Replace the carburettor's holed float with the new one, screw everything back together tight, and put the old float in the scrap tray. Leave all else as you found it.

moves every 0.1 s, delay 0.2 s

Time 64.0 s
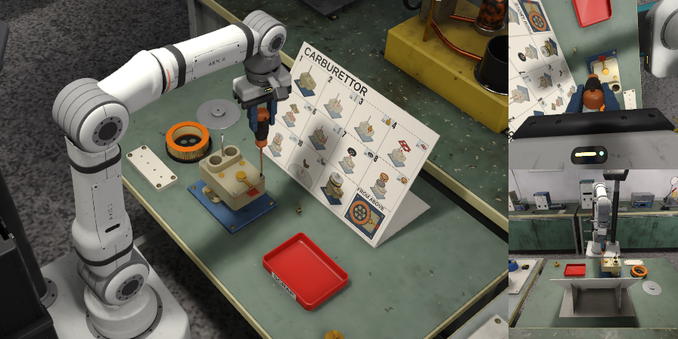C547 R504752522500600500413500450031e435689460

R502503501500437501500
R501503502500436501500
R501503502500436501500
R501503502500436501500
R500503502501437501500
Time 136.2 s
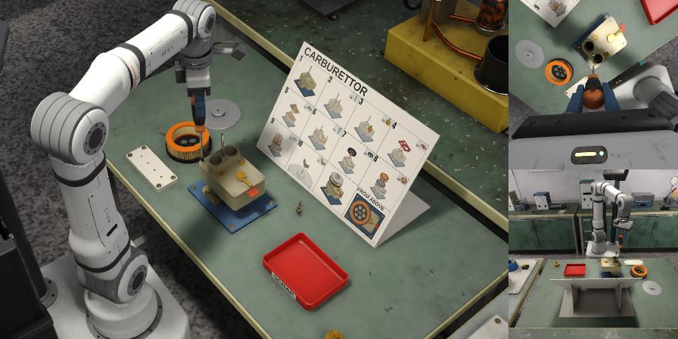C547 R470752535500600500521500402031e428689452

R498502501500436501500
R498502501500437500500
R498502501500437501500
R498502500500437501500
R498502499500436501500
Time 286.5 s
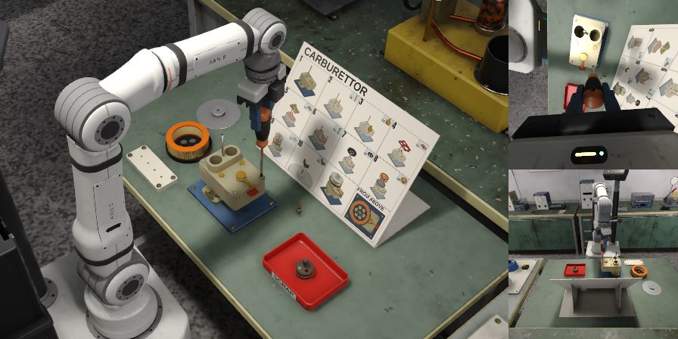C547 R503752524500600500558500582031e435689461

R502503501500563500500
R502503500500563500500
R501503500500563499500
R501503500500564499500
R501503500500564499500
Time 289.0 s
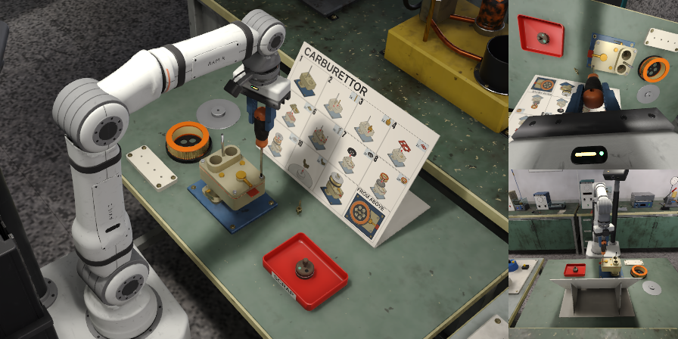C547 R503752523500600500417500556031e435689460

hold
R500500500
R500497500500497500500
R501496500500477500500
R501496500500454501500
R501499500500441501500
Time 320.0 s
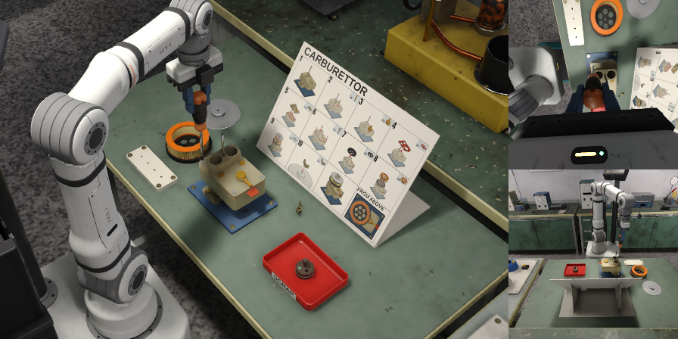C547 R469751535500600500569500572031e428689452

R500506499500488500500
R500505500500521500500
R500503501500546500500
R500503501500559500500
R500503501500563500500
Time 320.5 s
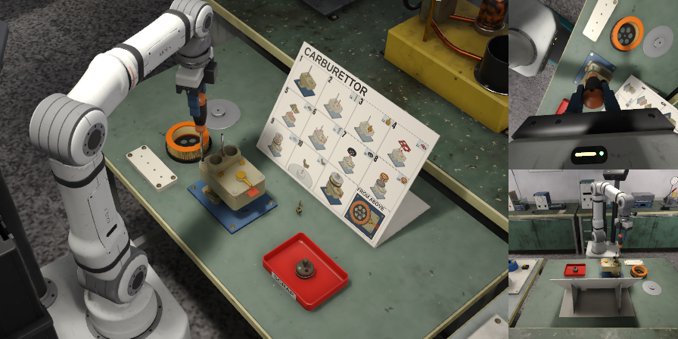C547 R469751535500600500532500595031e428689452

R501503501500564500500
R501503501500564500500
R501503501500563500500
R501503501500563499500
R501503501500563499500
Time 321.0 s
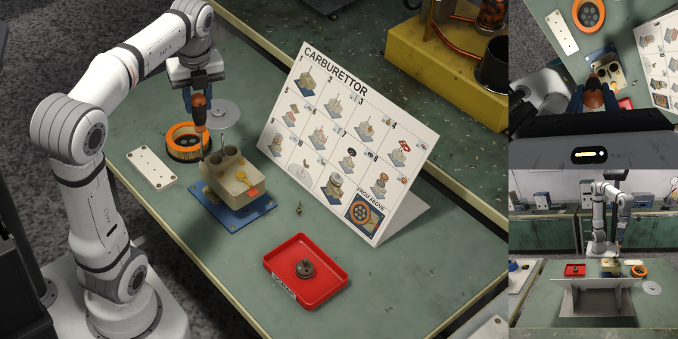C547 R469752535500600500598500520031e428689452

R501503501500564499500
R501503500500564499500
R501503500500563499500
R501503500500563499500
R501503500500564499500
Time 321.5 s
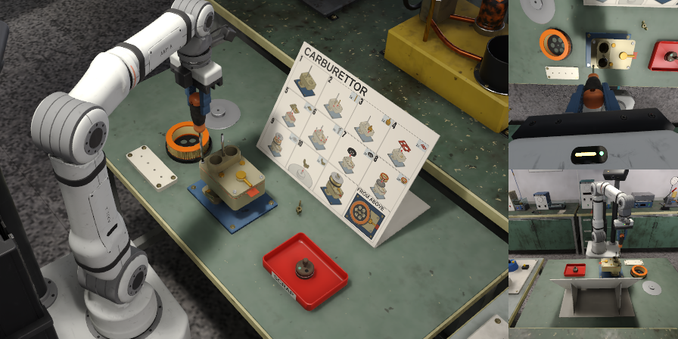C547 R469752535500600500564500423031e428689452

R501503499500564499500
R500503499500563499500
R500503499500563499500
R500503500500563499500
R500503500500564499500
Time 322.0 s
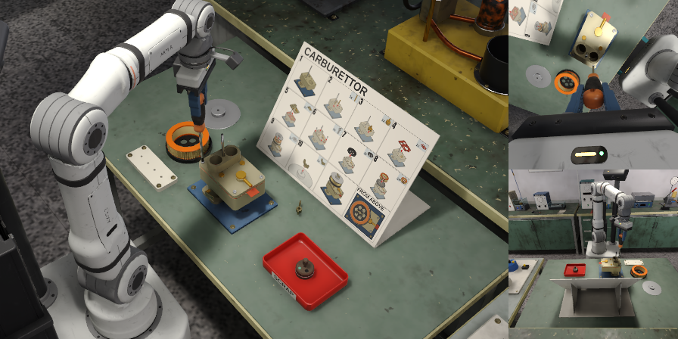C547 R469752535500600500463500407031e428689452

R500503500500564499500
R500503500500563499500
R500503500500559500500
R500503500500540500500
hold
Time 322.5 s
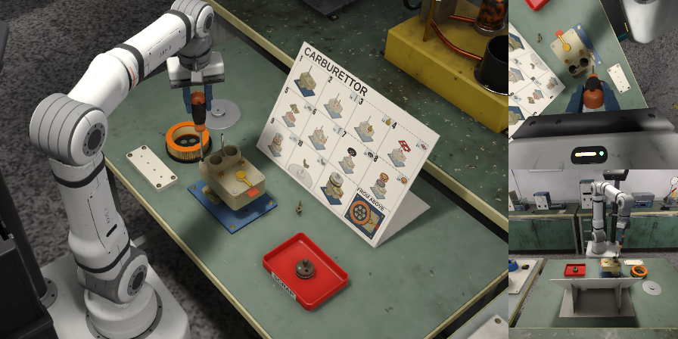C547 R469752535500600500401500489031e427689452

hold
hold
R500499500
R500496500499497500500
R500496500500477500500
R501498501500454500500
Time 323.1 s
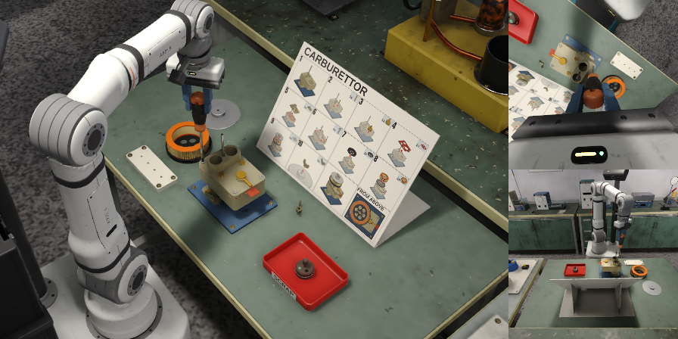C547 R469752535500600500403500523031e427689452

R501499500500441501500
R501499501500438501500
R500500500500438501500
R500500500500438500500
R500500501500438500500
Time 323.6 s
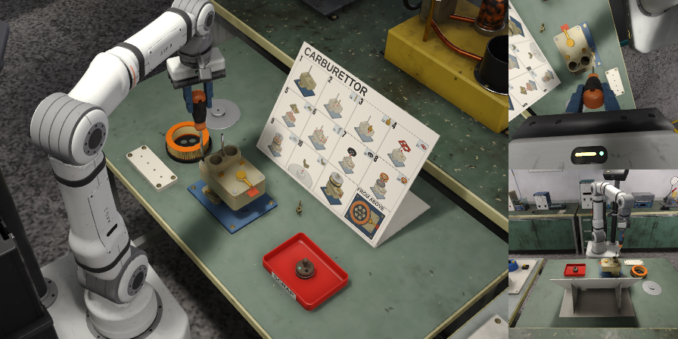C547 R470751535500600500412500453031e428689452

R500499501500437501500
R500499501500437501500
R500500500500438501500
R500500500500438501500
R500500500500438501500
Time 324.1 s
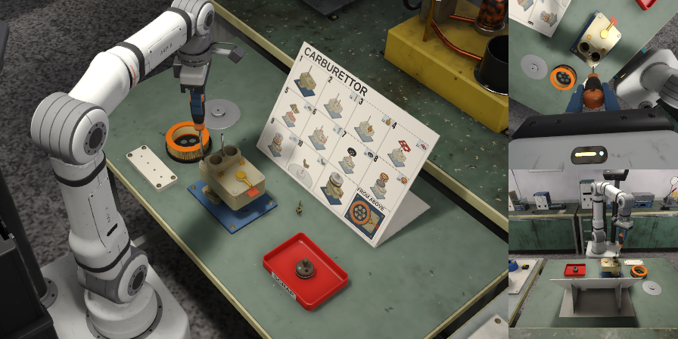C547 R470751535500600500500500400031e428689452

R500499501500438501500
R499499500500438500500
R499500500500437500500
R499500500500437501500
R499500500500438501500
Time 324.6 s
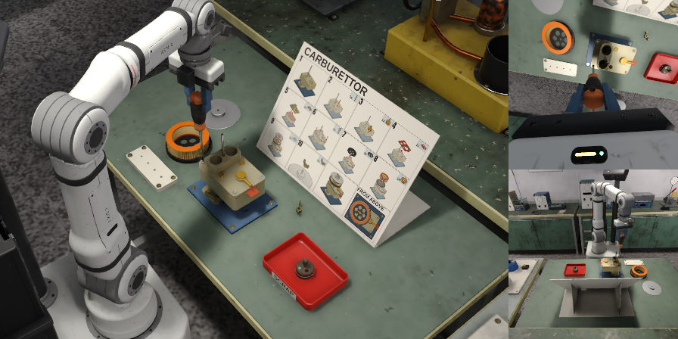C547 R469751535500600500588500452031e428689453

R499499500501438501500
R499499499501437500500
R500499499500437500500
R500500499500438500500
R500501500500442501500
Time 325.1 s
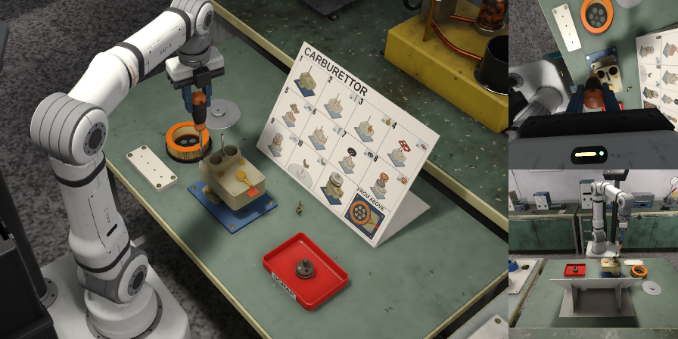C547 R469750535500600500583500555031e428689452

R500503499500462500500
R500506500500488500500
R500505500500521500500
R500503501500546500500
R500503501500559500500
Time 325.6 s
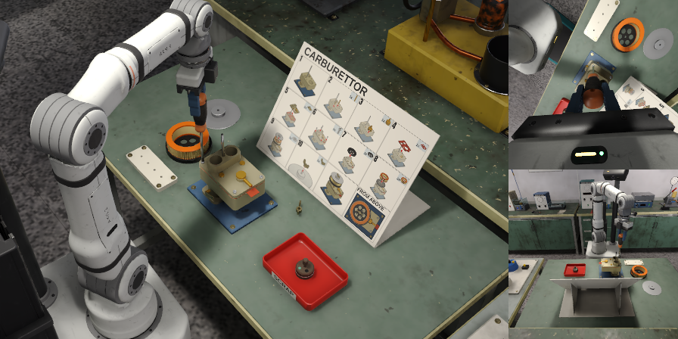C547 R469752535500600500523500597031e428689452

R500503501500563500500
R501503501500563500500
R501503501500564500500
R501503501500563499500
R500503500500563499500
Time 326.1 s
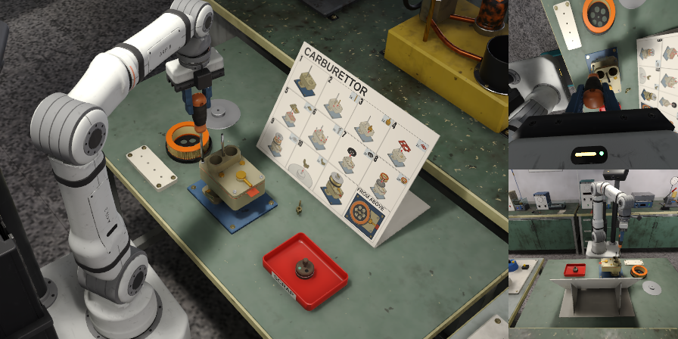C547 R469752535500600500591500541031e428689452

R501503500500563499500
R501503500500564499500
R501503500500564499500
R501503500500564499500
R501503500500563499500
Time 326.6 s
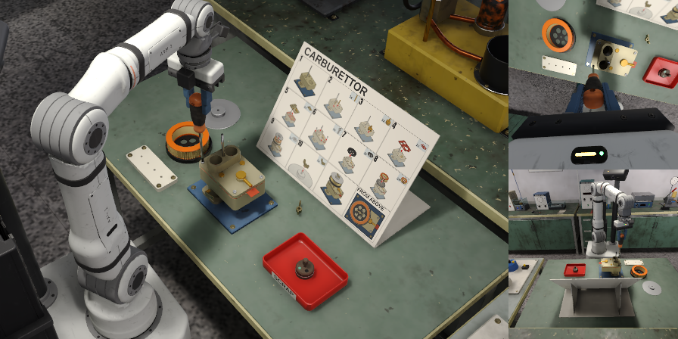C547 R469752535500600500579500439031e428689452

R501503500500563499500
R501503499500563499500
R501503499500564499500
R500503499500564499500
R500503500500564499500
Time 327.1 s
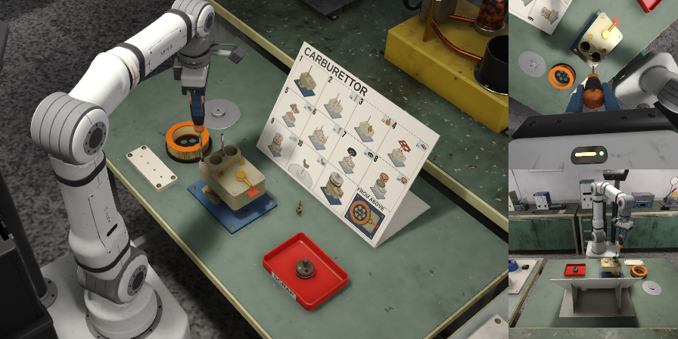C547 R469752535500600500484500401031e428689452

R500503500500563499500
R500503500500563499500
R500503500500563499500
R500503500500560499500
R500503500500540500500
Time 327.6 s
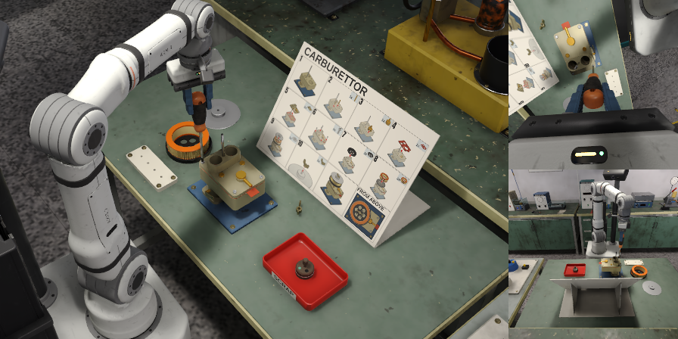C547 R469752535500600500405500468031e428689452

hold
hold
R500503500500501500500
hold
hold
R500499500
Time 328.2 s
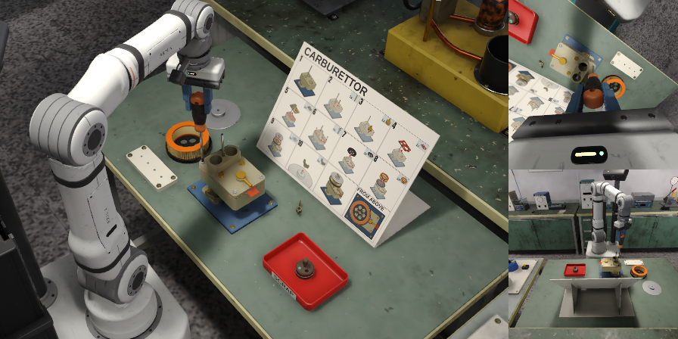C547 R469752535500600500403500524031e427689452

R500496500500496500500
R500496500500476500500
R500498500500454500500
R501500501500441500500
R501499501500438501500
R501499500500438501500
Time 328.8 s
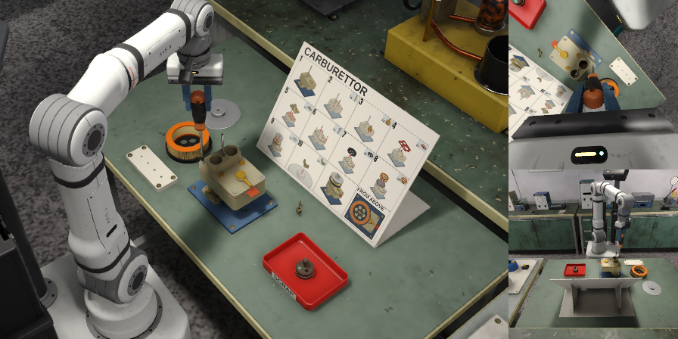C547 R469751534500600500400500493031e427689452

R500500500500438501500
R500500501500438500500
R500500501500438500500
R500499501500438501500
R500499500500437501500
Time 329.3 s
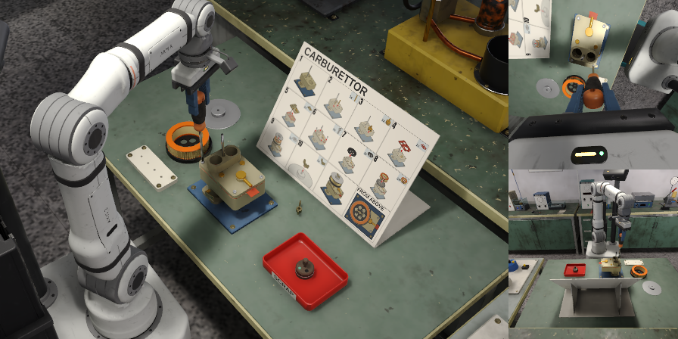C547 R470751535500600500458500409031e428689452

R500499500500437501500
R499500500500438500500
R499500501500438500500
R499500501500438501500
R500499500500437501500
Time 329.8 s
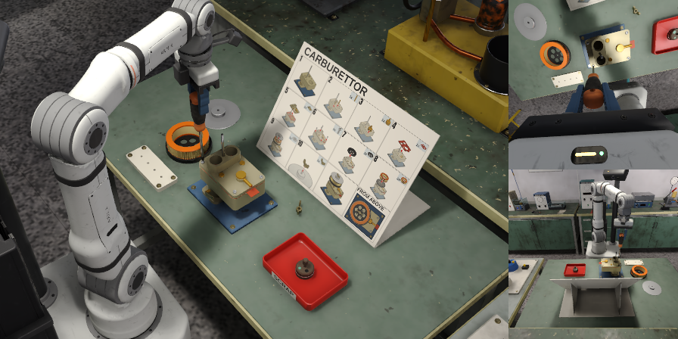C547 R470751535500600500560500420031e428689452

R500500499500438501500
R499500499501438500500
R499500500500438500500
R499499500500437500500
R500499500500437501500
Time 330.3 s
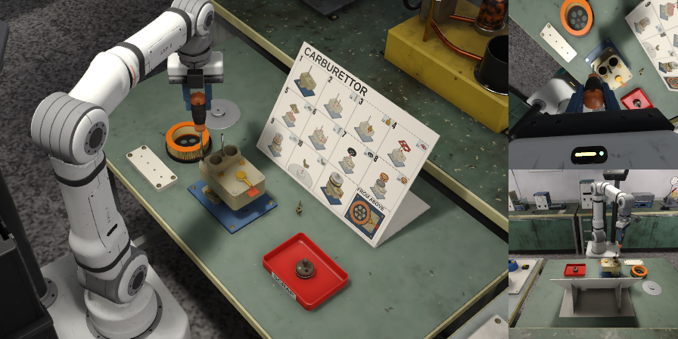C547 R469751535500600500599500515031e428689452

R500500499500438501500
R500500499500442500500
R500503499500461500500
R500505500500487500500
R500505500500521500500
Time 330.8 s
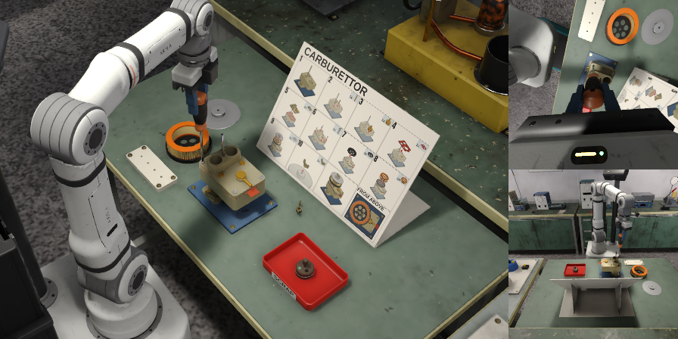C547 R469751535500600500535500594031e428689452

R500503501500546500500
R500503501500560500500
R500503501500563500500
R500503501500564499500
R500503501500563499500
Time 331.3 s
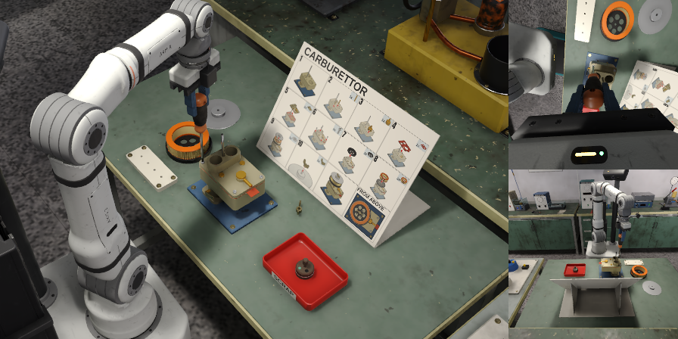C547 R469752535500600500566500575031e428689452

R501503501500563500500
R502503500501563500500
R501503500501564499500
R501503500500564499500
R501503501500564499500
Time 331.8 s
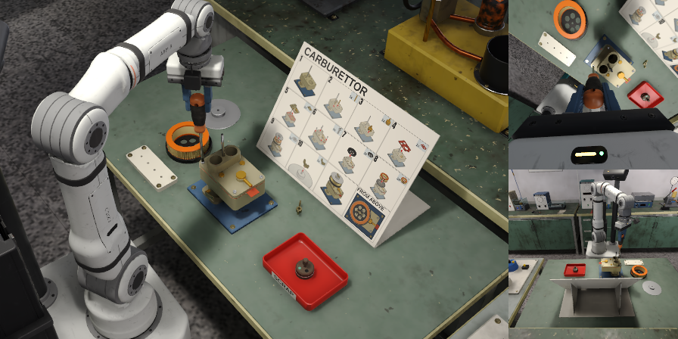C547 R469752535500600500598500478031e428689452

R501503500500563499500
R501503500500563499500
R501503500500564499500
R501503500500564499500
R500503499500564499500
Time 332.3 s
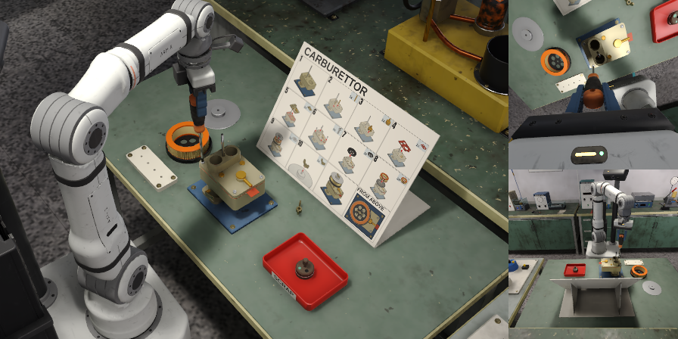C547 R469752535500600500527500404031e428689452

R500503499500564499500
R500503499500564499500
R500503500500564499500
R500503500500565499500
R500503500500566499500
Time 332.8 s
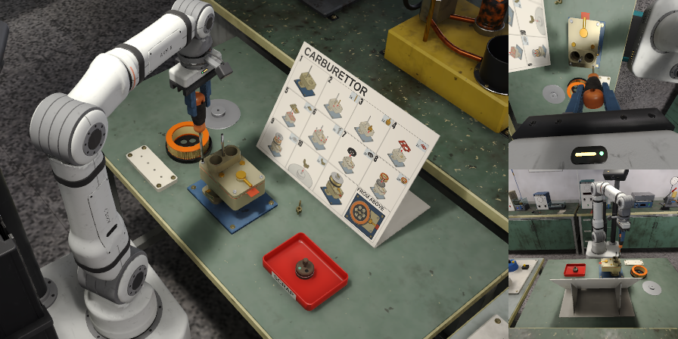C547 R469752535500600500428500430031e428689452

R500503500500562500500
R500503500500542500500
hold
hold
hold
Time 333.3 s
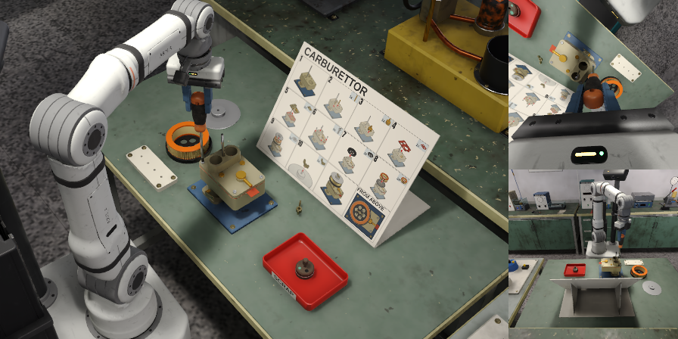C547 R469752535500600500402500520031e427689452

R500499500500502500500
R500495500500496500500
R501492501500475500500
R501489501500453500500
R502491502500439501500
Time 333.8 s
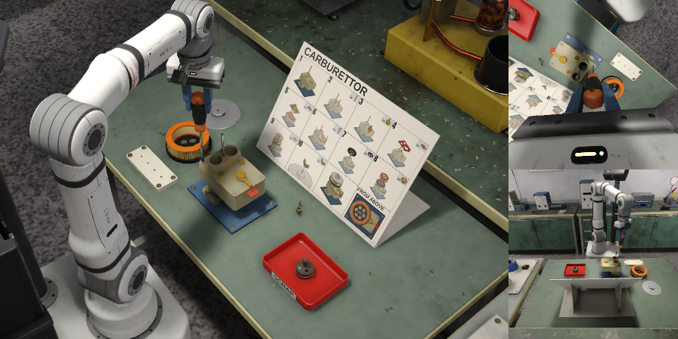C547 R469751535500600500401500516031e427689452

R503492503500437501500
R504493503500436501500
R505494504500436500500
R506495504500436500500
R506496504500436500500
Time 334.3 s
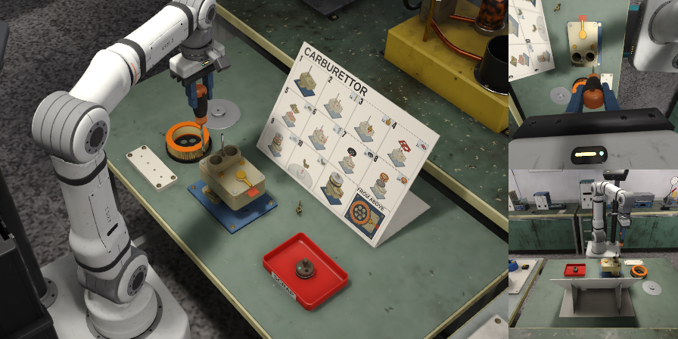C547 R471747536500600500436500423031e428689453

R506496505500436501500
R506497505500436501500
R507497505500437501500
R507498505500437500500
R507498505500436500500
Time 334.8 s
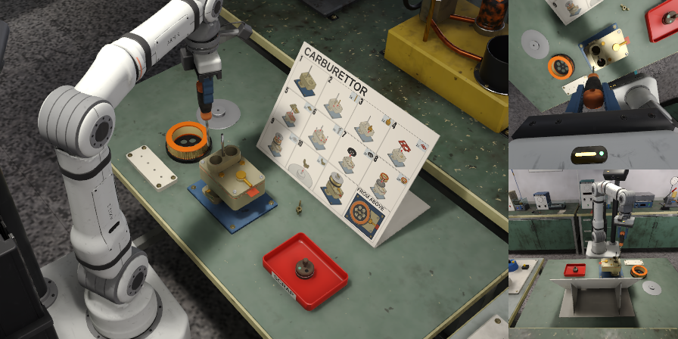C547 R474745538500600500540500408031e430689456

R507498506500436500500
R507498505500436500500
R506500505500436501500
R506500505500436501500
R507500505500436501500
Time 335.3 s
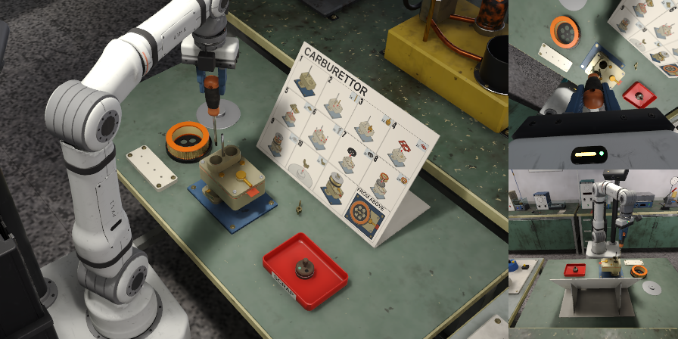C547 R477744541500600500600500494031e432689460

R507500505501436500500
R507500505501436500500
R507501505500436500500
R507501505500436500500
R506502506500436501500
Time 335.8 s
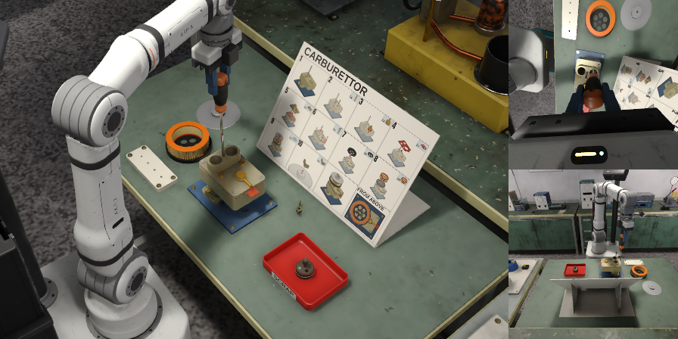C547 R480744544500600500550500587031e434689463

R506503505500437501500
R506505505500438500500
R505506504501442500500
R503504502501462500500
R501502501500484500500
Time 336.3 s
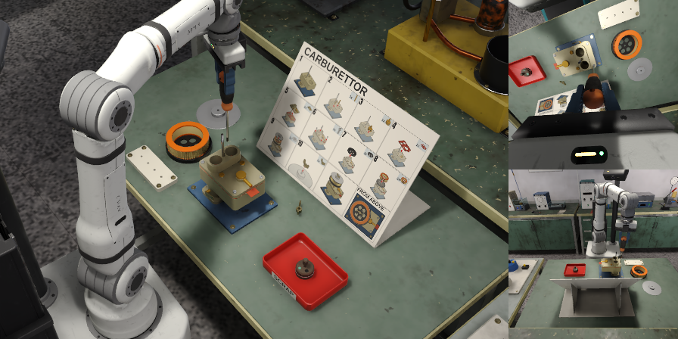C547 R484746546500600500447501585031e436689466

R500500500500497500500
hold
hold
R500504500
R500509500
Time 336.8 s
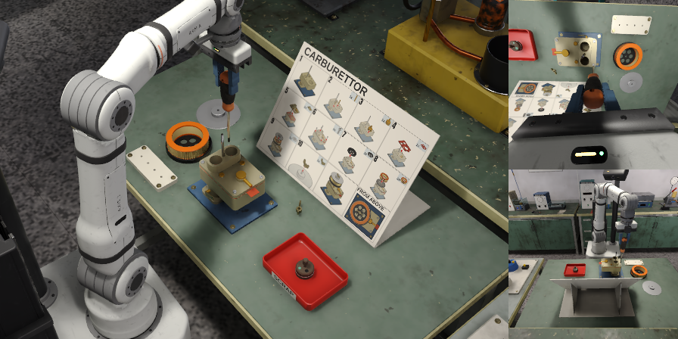C547 R484747547500600500428500570031e436689467

R499512500
R499510500500504500500
R500505500500525500500
R500504500500548500500
R500504501500562500500
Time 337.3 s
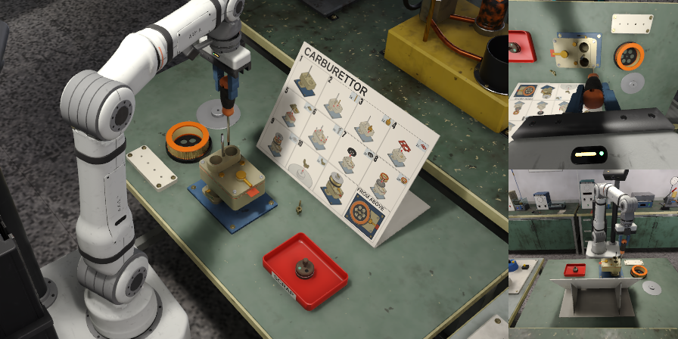C547 R484751547501600500431500573031e436689467

R499504501500565500500
R500503501500565500500
R500503501500565500500
R500503501500565500500
R500503501500566500500
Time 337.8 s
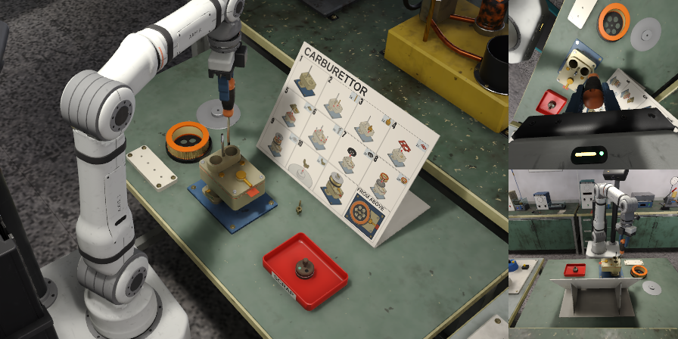C547 R484751547500600500529500596031e436690467

R500503501500566500500
R500503501500566500500
R500503501500565499500
R500503501500565499500
R501503501500565499500
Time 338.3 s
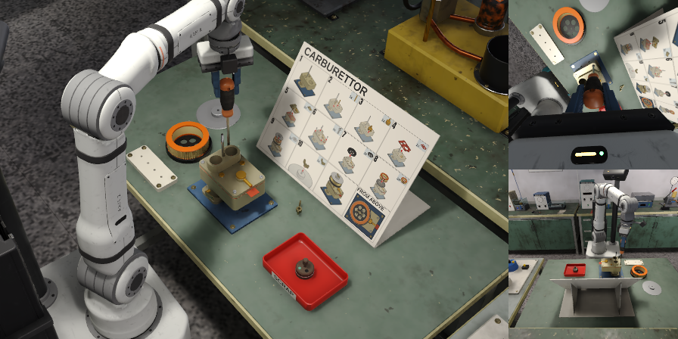C547 R484751547500600500599500515031e437690467

R501503501500566500500
R501503500500566499500
R501503500500565499500
R501503500500565499500
R501503500500565499500
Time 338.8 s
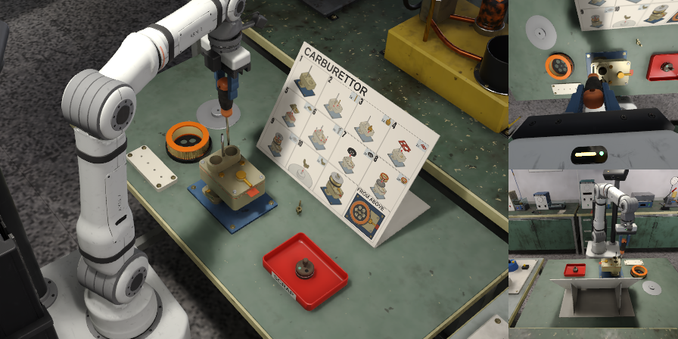C547 R484751547500600500557500418031e437690468

R501503500500566499500
R501503500500566499500
R501503500500566499500
R500503500500565499500
R500503500500565499500
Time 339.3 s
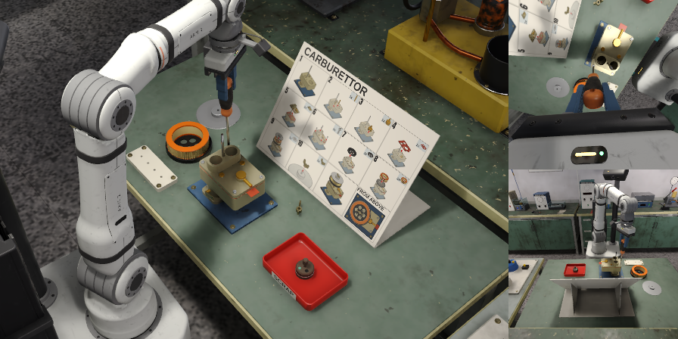C547 R484751547500600500451500413031e437690467

R500503500500565499500
R500503500500566500500
R500503500500562500500
R500503500500541500500
R500503500
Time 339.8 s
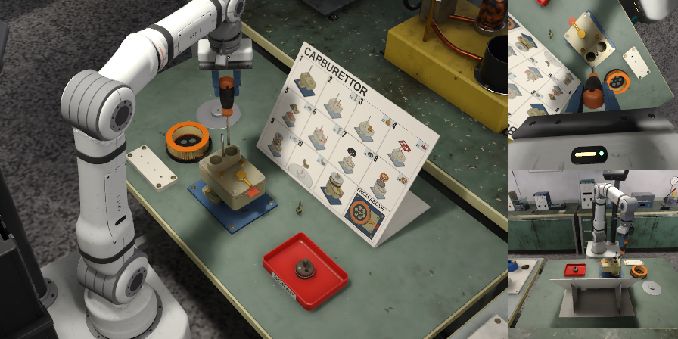C547 R484751547500600500400500506031e437690467

hold
hold
R500500500
R500497500500497500500
R500496500500477500500
R500496500500454500500
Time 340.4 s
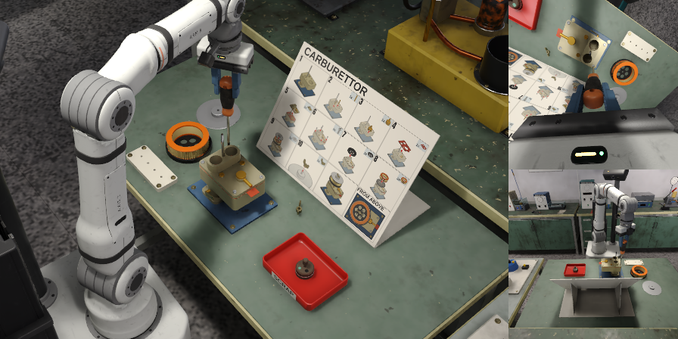C547 R484751547500600500405500530031e436690467

R500498500500440501500
R500500501500438501500
R501500501500438501500
R500500501500438500500
R500499500501438501500
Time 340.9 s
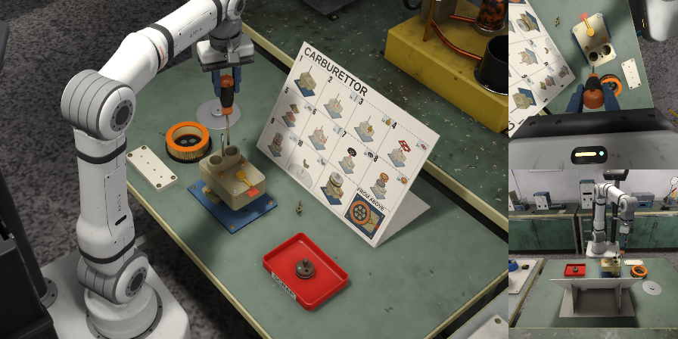C547 R484750547500600500409500459031e437690467

R500499500501438501500
R500499500500438501500
R500500500500438500500
R499500500500437500500
R499500500500437500500
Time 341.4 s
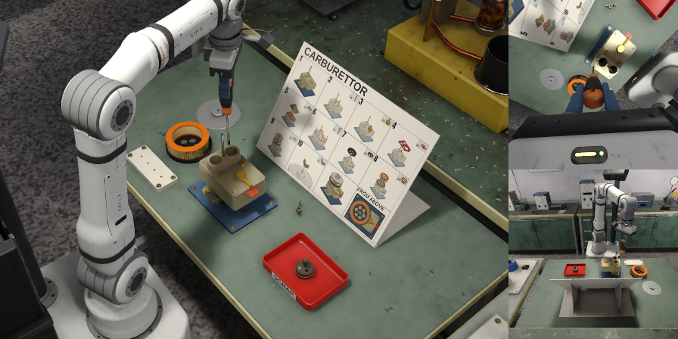C547 R484750547500600500492500400031e437690467

R499500500500438500500
R500500500500438501500
R500499500500438501500
R500499500500437501500
R499500500500437500500
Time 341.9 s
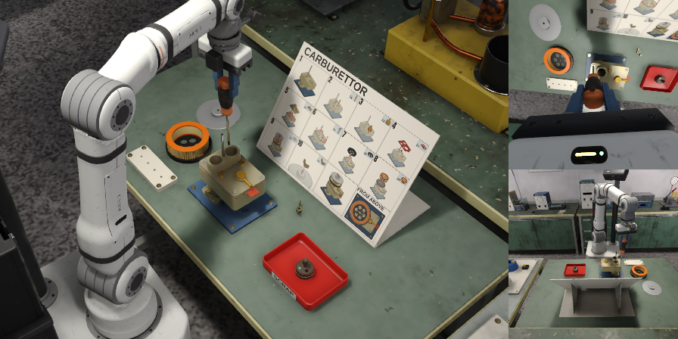C547 R484750547500600500584500446031e437690467

R500500499500438500500
R500500499500438500500
R500499499500438501500
R500499500501437501500
R500500500501441501500
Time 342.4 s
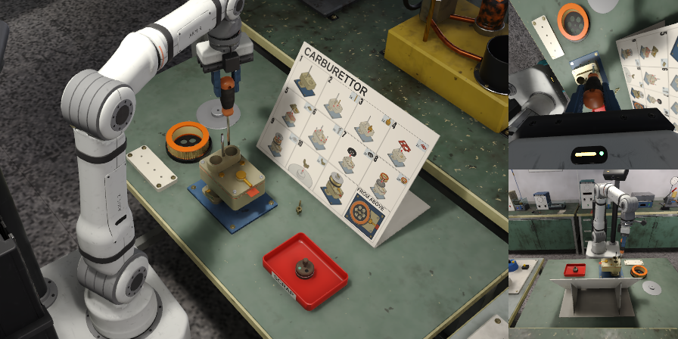C547 R484750547500600500587500549031e437690467

R500503500500462500500
R500506499500488500500
R500505500500521500500
R500503500500546500500
R500503501500560500500
